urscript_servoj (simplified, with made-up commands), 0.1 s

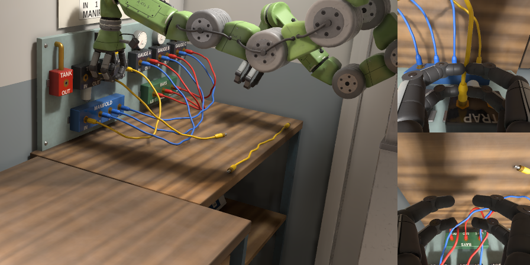R joints 1 -48 89 87 56 -142 -35, 434 -202 140, 31 0 -95, 0 100 0, 23, tips 19 -19 131, 18 19 131, -18 19 130, -18 -19 131. L joints 0 58 29 20 52 -137 -38, 696 201 178, 0 1 -100, -1 100 1, 0, tips 19 9 130, 18 -6 129, -18 -12 129, -18 11 128. Torso joints 700. Base. Camera -222 1524 589, 40 -86 -32, -89 -45 9
right: servoj([0.0144, -0.8353, 1.5518, 1.5184, 0.9772, -2.4868, -0.6054])
right: rq_move(209)
right: set_thumb([0.019, -0.019, 0.131])
right: set_index([0.018, 0.019, 0.131])
right: set_middle([-0.018, 0.019, 0.130])
right: set_ring([-0.018, -0.019, 0.131])
left: servoj([0.0035, 1.0116, 0.5094, 0.3524, 0.8998, -2.3931, -0.6626])
left: rq_move(255)
left: set_thumb([0.019, 0.009, 0.130])
left: set_index([0.018, -0.006, 0.129])
left: set_middle([-0.018, -0.012, 0.129])
left: set_ring([-0.018, 0.011, 0.128])
set_torso([0.700])
set_base([0.000, 0.000, 0.0000])

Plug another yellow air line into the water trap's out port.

right: servoj([0.0143, -0.8388, 1.5522, 1.5227, 0.9772, -2.4872, -0.6051])
right: set_thumb([0.019, -0.020, 0.131])
right: set_index([0.018, 0.020, 0.130])
left: servoj([0.0033, 1.0255, 0.4956, 0.3450, 0.8991, -2.3911, -0.6619])
left: set_thumb([0.019, -0.010, 0.115])
left: set_index([0.018, 0.021, 0.107])
left: set_middle([-0.018, 0.016, 0.109])
left: set_ring([-0.018, -0.015, 0.109])
set_base([0.000, 0.000, 0.0001])
